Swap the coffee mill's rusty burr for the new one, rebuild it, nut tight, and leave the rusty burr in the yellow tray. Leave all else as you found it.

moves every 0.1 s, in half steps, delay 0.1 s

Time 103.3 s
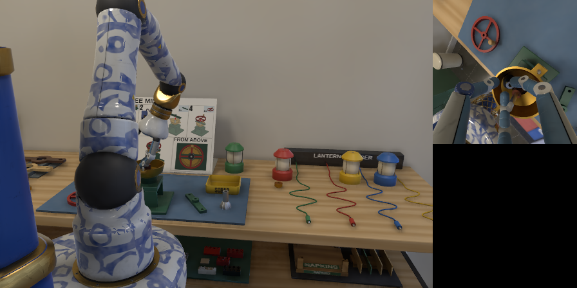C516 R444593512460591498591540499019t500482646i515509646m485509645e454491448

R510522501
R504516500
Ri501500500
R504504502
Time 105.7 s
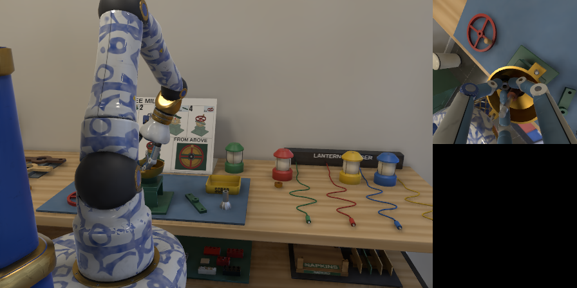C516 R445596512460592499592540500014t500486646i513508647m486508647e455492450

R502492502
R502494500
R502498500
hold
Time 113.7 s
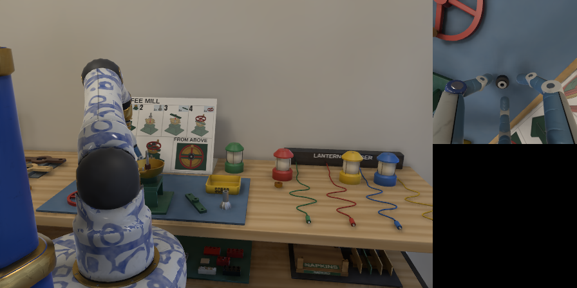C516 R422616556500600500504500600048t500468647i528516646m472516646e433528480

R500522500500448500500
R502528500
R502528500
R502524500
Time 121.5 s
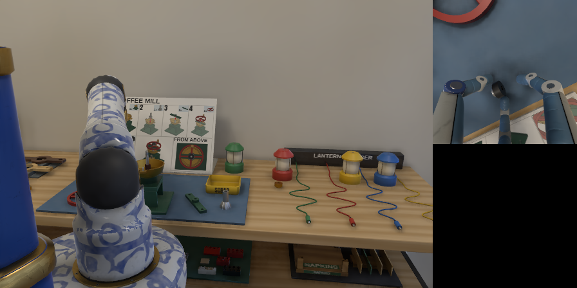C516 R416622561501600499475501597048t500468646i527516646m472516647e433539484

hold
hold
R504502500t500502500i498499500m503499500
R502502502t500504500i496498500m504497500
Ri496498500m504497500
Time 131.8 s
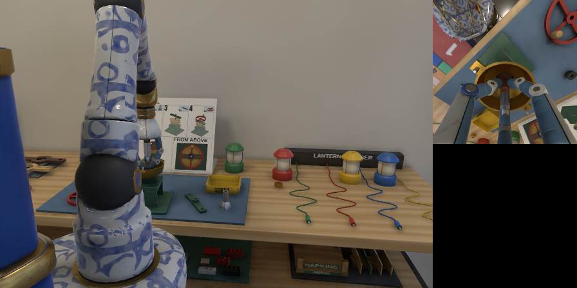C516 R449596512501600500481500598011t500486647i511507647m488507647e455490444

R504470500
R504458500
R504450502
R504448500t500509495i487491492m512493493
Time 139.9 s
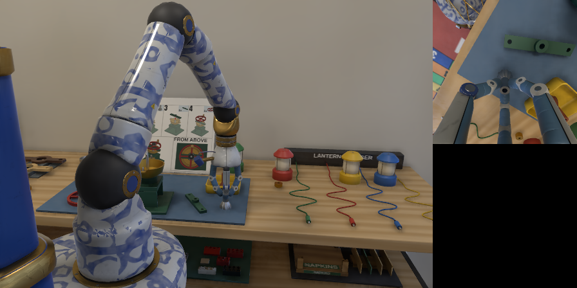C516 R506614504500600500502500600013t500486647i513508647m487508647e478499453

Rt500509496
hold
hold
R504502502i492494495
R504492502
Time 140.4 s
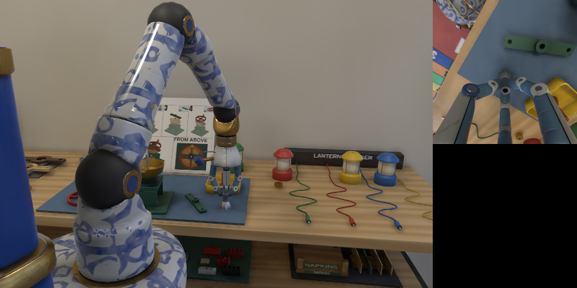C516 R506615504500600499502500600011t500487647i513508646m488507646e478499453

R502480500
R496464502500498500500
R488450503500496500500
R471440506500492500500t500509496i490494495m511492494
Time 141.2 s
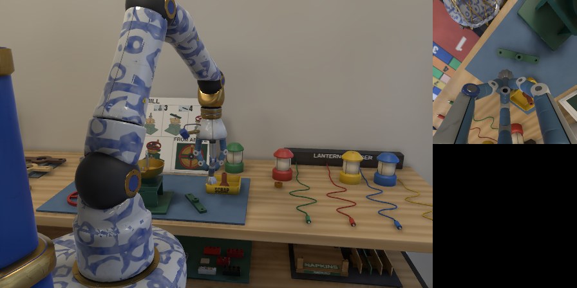C516 R494593505501600500491500600011t500488646i512507646m488507646e470491443

R425440512498482502500
R423442512500482500500
R421444512500482500500
R419446511498482502500
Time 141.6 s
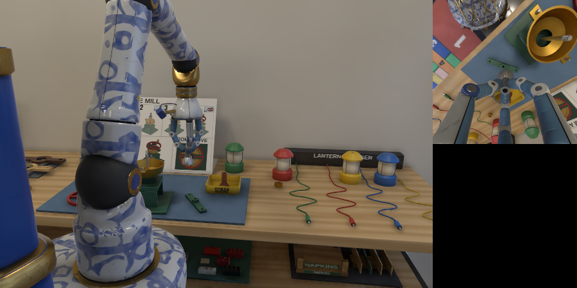C516 R477579508501600500478500598011t500488646i512507646m488507646e462486437

R419452513498482502500
R421458514500484502500
R421466512500488502500
R433484509500492502500
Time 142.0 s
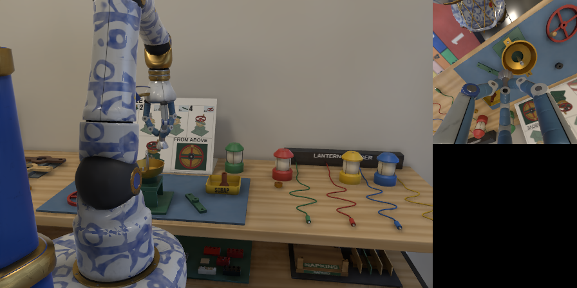C516 R458568511501600500466501594011t500488646i512507646m488507646e457485433

R451504508500494502500
R475516506
R494520503500498502500
R502514500
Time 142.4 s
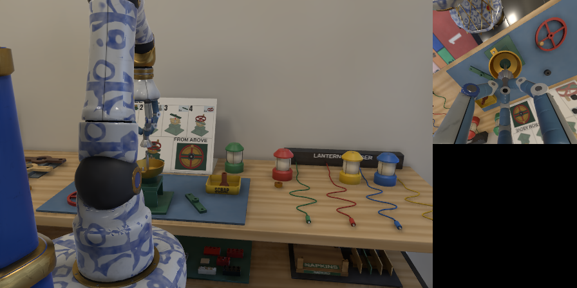C516 R449569512501600499463501593011t500488646i512507646m488507646e455485434

hold
hold
hold
hold
R506506500498500498500m512490493
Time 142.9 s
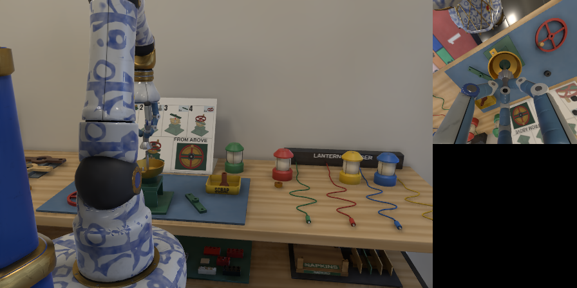C516 R449570512501600499462501593011t500488646i512507646m488507646e455485435

R506508500498500496500
R504510502
R504510500
R504508500
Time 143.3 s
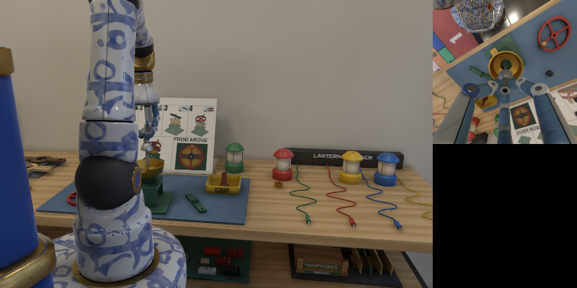C516 R449572512502600499463502593011t500487646i512507646m488506646e455485436

R504508500
R502508500
R502508500
R504508500
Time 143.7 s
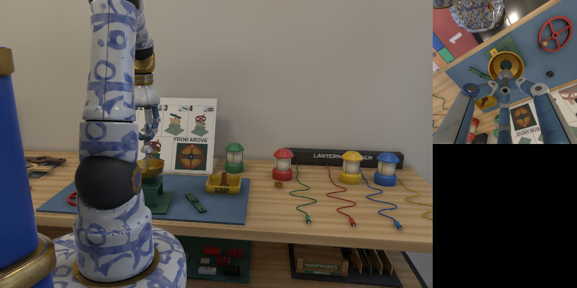C516 R449573512502600499462502593011t500487646i512507646m488506646e455486436

R504508502
R504506502
hold
hold
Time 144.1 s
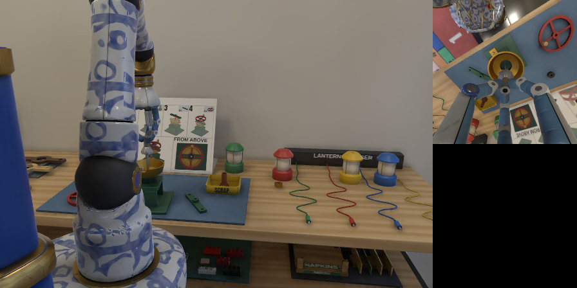C516 R449574512502600499462502593011t500487646i512507646m488506646e455486436

R502512500
R502524498500500498500
R502534500
R502540500
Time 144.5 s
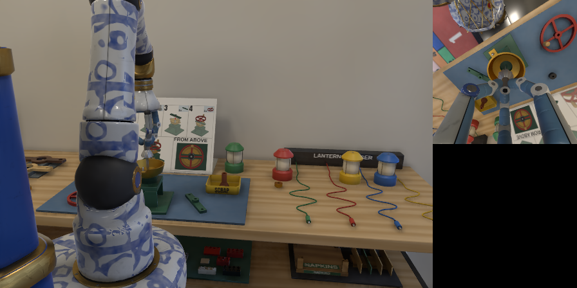C516 R449577512503600499462502593011t500487646i512507646m488506646e455486437

R504544500
R504546500
R504546500
R502546500
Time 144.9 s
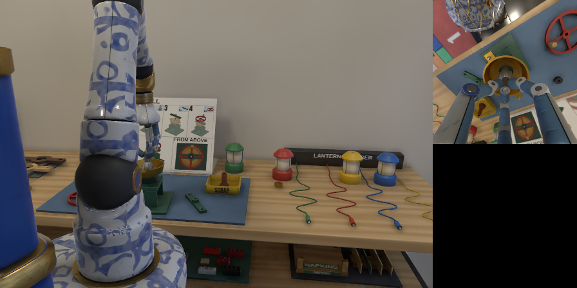C516 R449587512503600499462502593011t500487646i512507646m488506647e455487440

R502540500
R504532500
R504524500
R504518500
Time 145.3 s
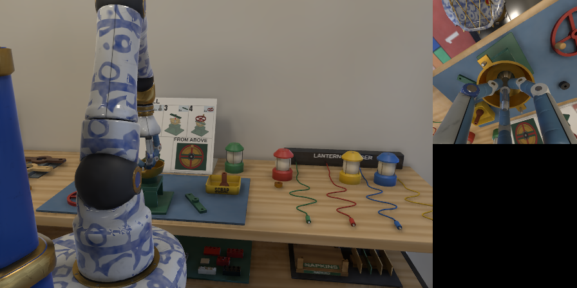C516 R449595512504600499462503593011t500487646i512507646m488506647e455489444

hold
R502504500
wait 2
R504506500t500506498i494496497m507496497
R504508500t500501500i499500500m501500500
Rt500499500i501500500m499500500
R502504500t500498500i501501500m498500500
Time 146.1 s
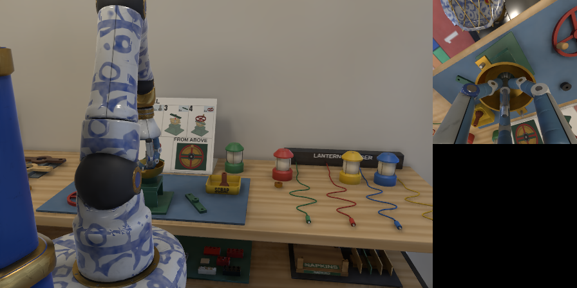C516 R449596512503600499462502593013t500487647i513508646m487507647e455490445

R502492500t500498499i502501499m498501499
R504476500t500497500i502501500m498501500
R504460500t500494500i505503501m496503500
R504448502i504502501
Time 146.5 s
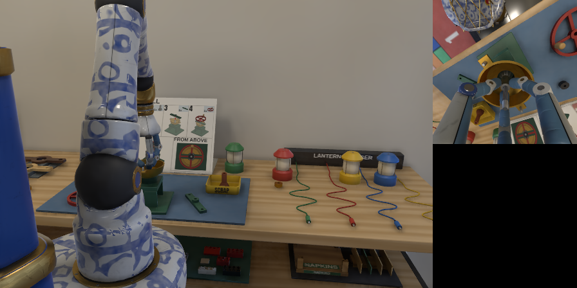C516 R449592512504600499462502593018t500483647i515509646m485508647e455489444

R504442502
R506440500
R520434500
R536430501
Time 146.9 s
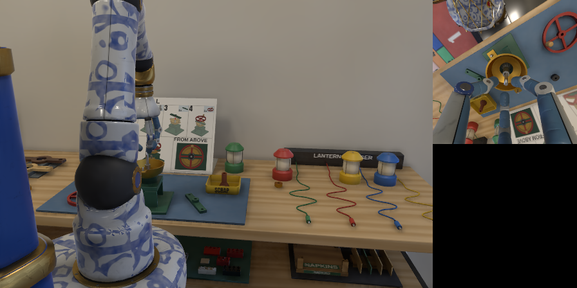C516 R450579512503600499462502593026t500479647i518511647m482510647e455486438

R554428500498500502500
R572430500
R588450499498500500500
R596480498496500500500
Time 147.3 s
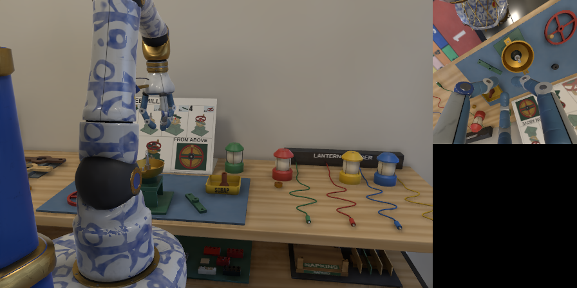C516 R462563511503600499462502593026t500479647i518511647m481510647e457485433

R588528499
R570570500
R550596498498500500500
R534606499
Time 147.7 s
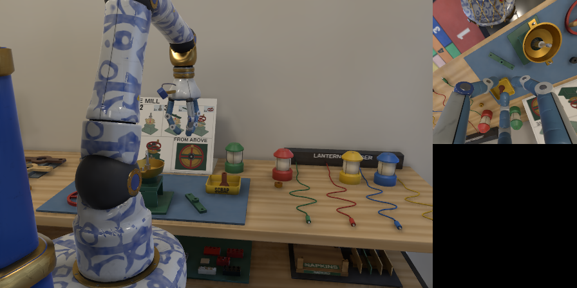C516 R479571510502600497462504593026t500479647i518511647m481510647e462486436

R524610500498500500500
R516608499
R510606499
R508602499
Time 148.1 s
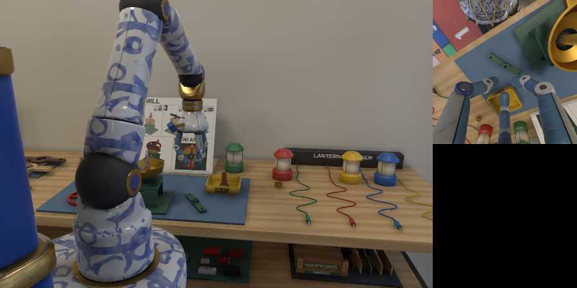C516 R484594510502600495462505592026t500479647i518511647m481510647e466491445

R504588500500502500500
R502572500
R502550500
R504532500
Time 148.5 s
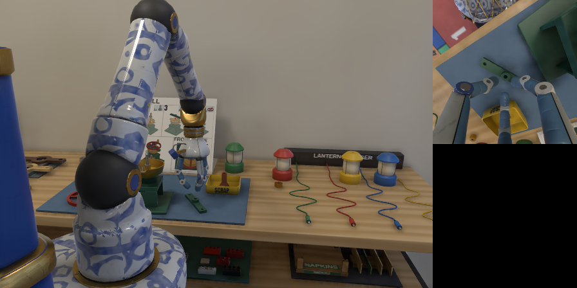C516 R484611510502600494463506593026t500479647i518511647m481510647e470497453

R504518500
R502506502
hold
hold
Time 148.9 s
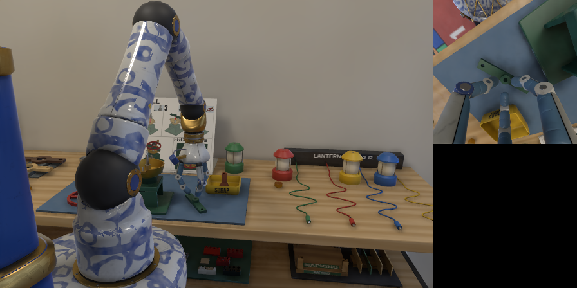C516 R484614510502600495463506593026t500479647i518511647m481510647e470498455

hold
R504514500t500497500i502501500m498502500
R504524500
R504530500498500500500i502501500
R502530500
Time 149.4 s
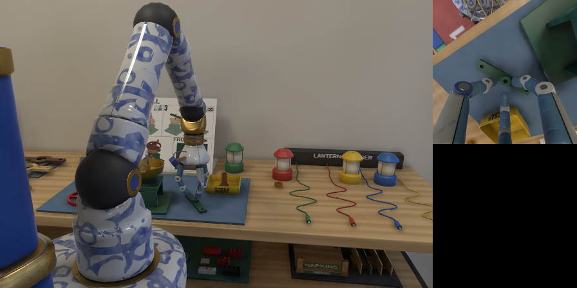C516 R484616510502600495463505593030t500477647i520511647m480512647e471499456

R502524502
R502518502
hold
R502506500
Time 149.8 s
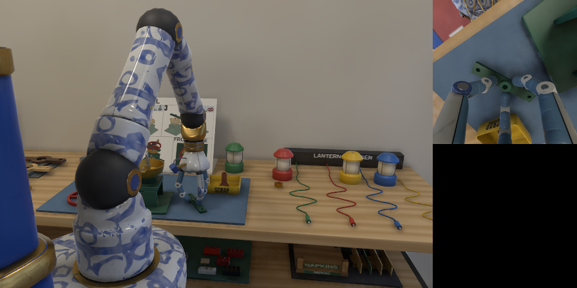C516 R484621510502600494463506593031t500476647i520512647m479512647e471502459

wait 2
Rt500502500i498498500m503498500
Rt500504500i496497500m505497500
Rt500504500m505497500
Rt500505500i495498500m505497500
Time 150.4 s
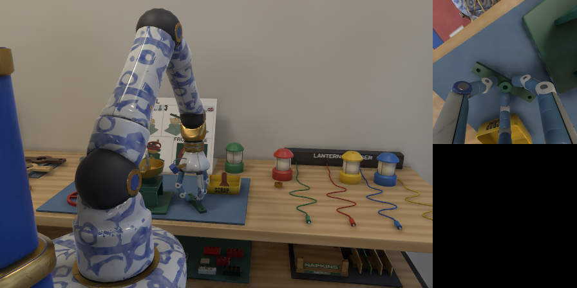C516 R484621510503600494463507593028t500477646i519511647m482511647e471502459

Rt500505500i495498500m505497500
Rt500505500i495498500m505497499
Rt500505500i500500499m501499499
Rt500505500i500500499
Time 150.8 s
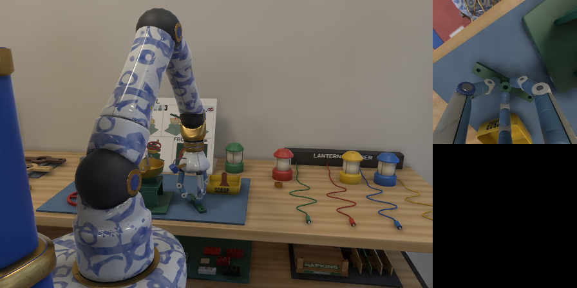C516 R484621510503600494463507593019t500482647i515509647m485508648e471502459

Rt500503498i494497497m506496497
Rt500506497i488493495m512493495
Rt500510495i483491492m517490491
Rt500510495m517492491
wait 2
R502504502
R502496502
R502484502
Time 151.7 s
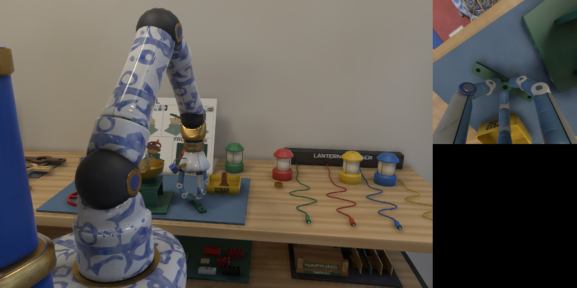C516 R484621510502600494463506593016t500484646i515507647m486507647e471502459

R504462500
R504446500500504500500
R502428502500508500500
R500412502500510500500
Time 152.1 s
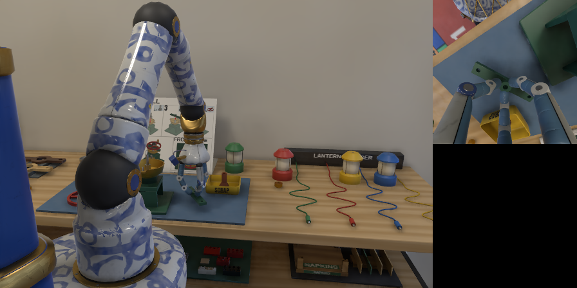C516 R484613510502600494464506593016t500484646i515507647m486507647e470498455

R498406502500512500500i483494491m517494491
R496404502498514502500
R492402503498516502500
R488402503500518500500
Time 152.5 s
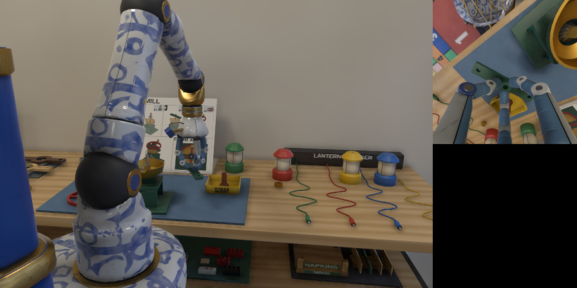C516 R483592510502600495473506596016t500484646i515508647m486507647e466491446

R480404502500518500500
R472408504498518502500
R457416505498518502500
R443428505498518500500
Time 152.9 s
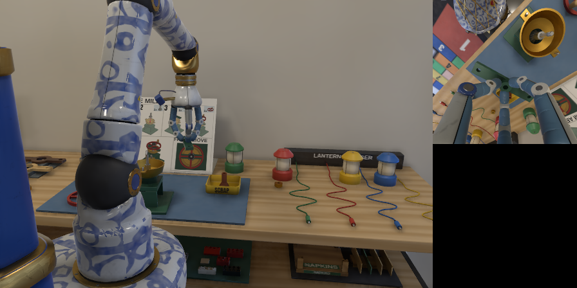C516 R478571510501600494486506599016t500485646i515508647m486507647e462487438

R425462506498518500500
R413500507500516502500m518495491
R419534503500514502500
R434552503500512500500
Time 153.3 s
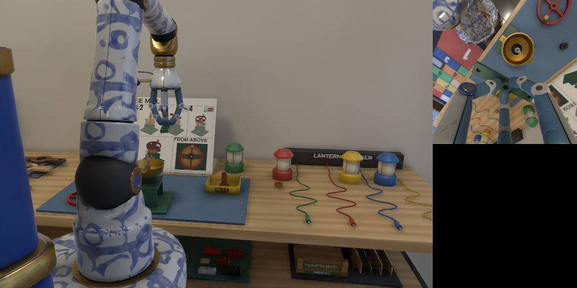C516 R462562511500600494499506600016t500485646i515508647m486507647e457486436

R453558504500508500500
R470554502500506502500t500508497i482494491
R488540501
R498526500
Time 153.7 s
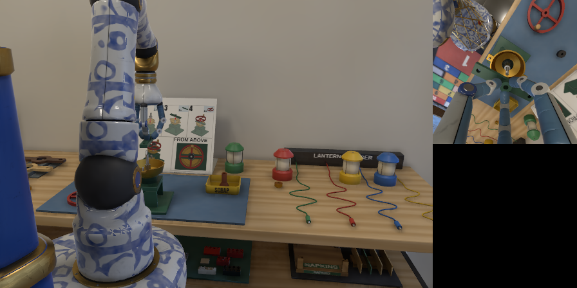C516 R450573512500600494507506600016t500485646i515508647m486508647e455487439

R502514500
hold
hold
hold
hold
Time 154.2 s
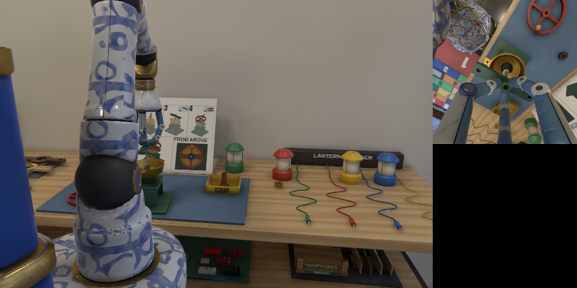C516 R449576512500600494507506600016t500485646i515508647m486508647e455487440

hold
R504500502
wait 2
R504502500
hold
R504504500
R502506498502500500500t500507497i482495491m519495491
R502508496
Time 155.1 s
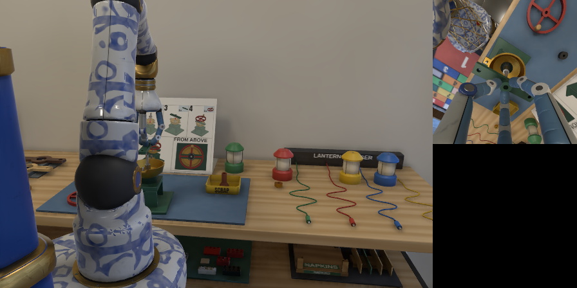C516 R449577512500600494507506600016t500485646i515508647m486508647e455487440

hold
R504506500t500506497i482494491
R504508502m519496490
R504510500
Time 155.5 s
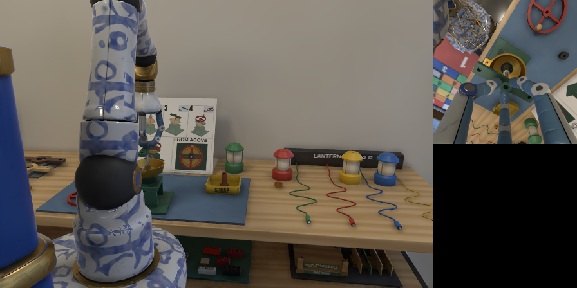C516 R449578512500600495507505600016t500485646i515509647m486508648e455487439

R502508500
R502508500
R504508500
R504506500
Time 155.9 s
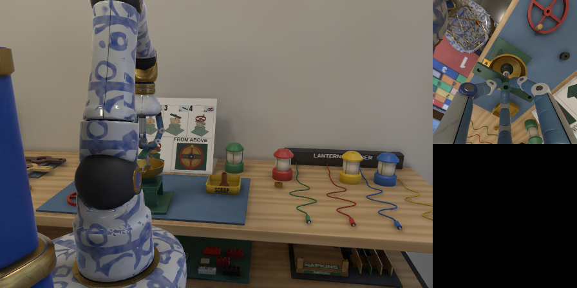C516 R449580512500600495507505600016t500485646i515509647m486508647e455487440

hold
hold
hold
R504506500500502498500
R502508502498502498500
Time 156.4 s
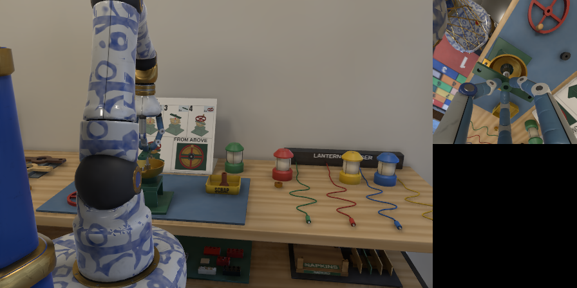C516 R449580512500600495507505600016t500485646i515509647m486508647e455487440

R502508502
R504508500
R504506502
hold
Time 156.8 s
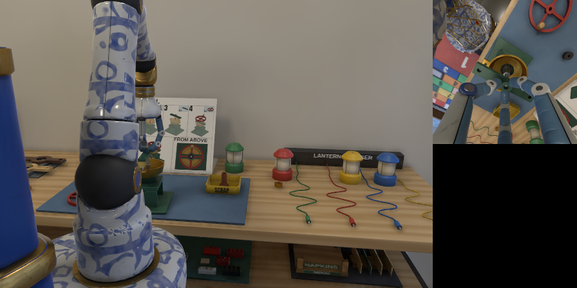C516 R449581512501600494508506600016t500485646i515509647m486508647e454488441

R502502500t500505497i481495490
R500502496
R504504498
R508502501t500505498
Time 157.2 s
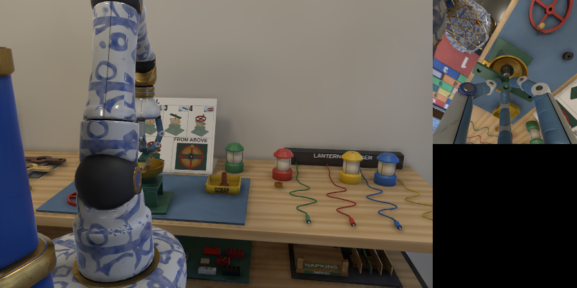C516 R449582511501600494508505600016t500485646i515509647m486508647e454488441

R506502500
R504504502
hold
Ri480495490
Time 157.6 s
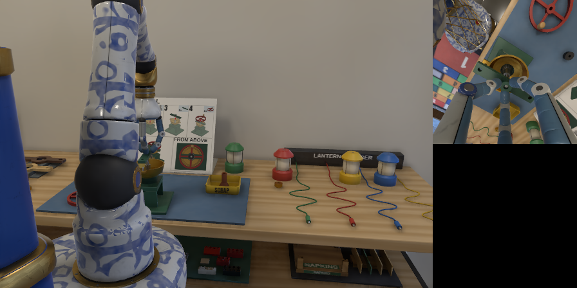C516 R449582512501600494508506600016t500485646i515509647m486508647e454488441

hold
hold
R502510500496498502500
R502520502494498503500
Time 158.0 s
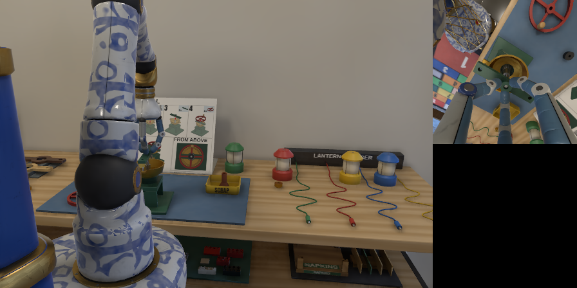C516 R449582512501600494508506600016t500485646i515509647m486508647e454488441

R502524502
R502522500
R502520500
R504518500
